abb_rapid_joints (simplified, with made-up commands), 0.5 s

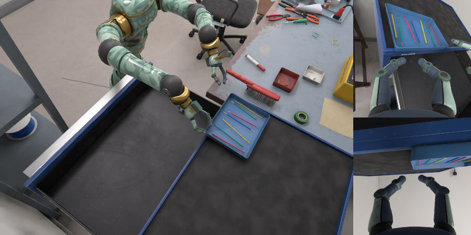R joints -41 138 42 55 -61 35 95, 639 -361 202, 83 -3 -56, 4 100 0, 18, tips 0 -15 97, 0 14 97. L joints 110 -8 -71 51 -120 57 -35, 590 -171 206, 70 -48 -52, -31 -87 38, 18, tips 0 15 97, 0 -14 97. Torso joints 216. Camera 725 -750 848, -24 48 -84, 84 54 7
T_ROB_R: MoveAbsJ [-40.6,137.7,41.9,54.9,-60.9,35.4,95.3], v10, fine, tool0;
T_ROB_R: g_MoveTo 18.4;
T_ROB_R: Set_thumb [0.0,-15.0,96.8];
T_ROB_R: Set_index [0.0,14.3,96.8];
T_ROB_L: MoveAbsJ [110.2,-8.2,-70.5,50.6,-119.7,57.0,-34.6], v10, fine, tool0;
T_ROB_L: g_MoveTo 17.7;
T_ROB_L: Set_thumb [0.0,14.5,96.6];
T_ROB_L: Set_index [0.0,-14.1,96.6];
Set_torso [215.7];

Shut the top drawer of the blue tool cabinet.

T_ROB_R: MoveAbsJ [-32.8,131.8,40.2,61.2,-63.3,38.7,94.9], v100, fine, tool0;
T_ROB_R: g_MoveTo 18.8;
T_ROB_R: Set_thumb [0.0,-15.3,96.4];
T_ROB_R: Set_index [0.0,14.5,96.9];
T_ROB_L: MoveAbsJ [109.4,-2.6,-67.7,78.8,-113.9,72.8,-15.2], v300, fine, tool0;
T_ROB_L: g_MoveTo 17.4;
T_ROB_L: Set_thumb [0.0,14.6,96.7];
T_ROB_L: Set_index [0.0,-14.5,96.5];
Set_torso [214.8];
